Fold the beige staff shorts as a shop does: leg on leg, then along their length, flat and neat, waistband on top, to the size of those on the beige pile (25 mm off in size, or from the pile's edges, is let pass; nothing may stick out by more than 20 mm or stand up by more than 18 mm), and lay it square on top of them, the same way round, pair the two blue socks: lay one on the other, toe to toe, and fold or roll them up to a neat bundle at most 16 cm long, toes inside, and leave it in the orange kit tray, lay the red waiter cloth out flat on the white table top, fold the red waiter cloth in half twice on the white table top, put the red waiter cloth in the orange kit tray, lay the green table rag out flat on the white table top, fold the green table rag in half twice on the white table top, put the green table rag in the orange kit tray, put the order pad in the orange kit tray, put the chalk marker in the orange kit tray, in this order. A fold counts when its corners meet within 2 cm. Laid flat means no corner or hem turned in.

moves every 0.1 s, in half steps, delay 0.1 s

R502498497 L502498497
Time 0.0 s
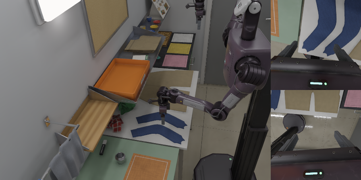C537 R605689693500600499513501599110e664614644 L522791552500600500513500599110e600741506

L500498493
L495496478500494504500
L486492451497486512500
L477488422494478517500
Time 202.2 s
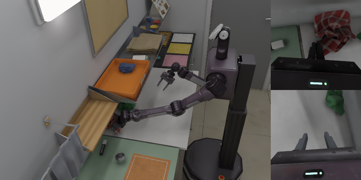C537 R526799651442581488427455551050e633802641 L432821568451580535553496585002e549777560

hold
hold
hold
hold
hold
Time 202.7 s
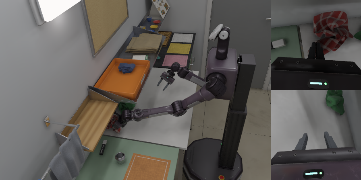C537 R526799651442581488427455551050e633802641 L433819568450579535553496585002e551779561

L502496501
hold
L502496501
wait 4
Re493502512
hold
Re490502520
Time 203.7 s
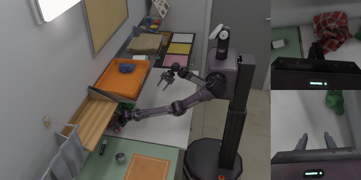C537 R526799650442581488427455551050e633802642 L432819568449579535553496585002e550779561

hold
hold
hold
B499500500
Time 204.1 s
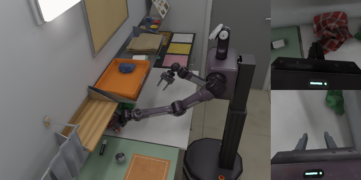C537 R526799651442581488427455551050e632803644 L432819569449579535553496585002e550779561

B491500500
B476500500
B461500500
B452500500
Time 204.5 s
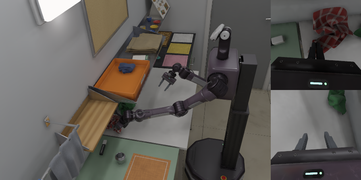C537 R531800649443581488426456551050e636803643 L438820567450579535553496585002e555779560

B451500500
B457500500
B471500500
L493506503498500499500 B489500500
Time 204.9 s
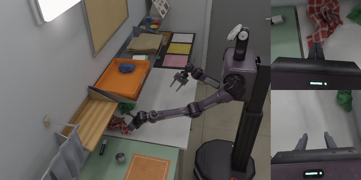C537 R553799642442581489427455551050e656803637 L459818560449578536553496585002e575779554

hold
hold
L502498501
hold
